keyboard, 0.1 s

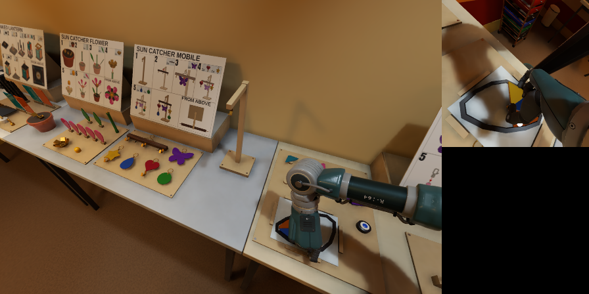R 248 561 196, 23 96 18, -11 21 -97, 25, tips 16 19 107, 16 75 107, 6 44 65, -10 42 58, -22 41 52. Base. Camera 570, 0 70 71, 100 0 0

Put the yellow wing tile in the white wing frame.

> z2
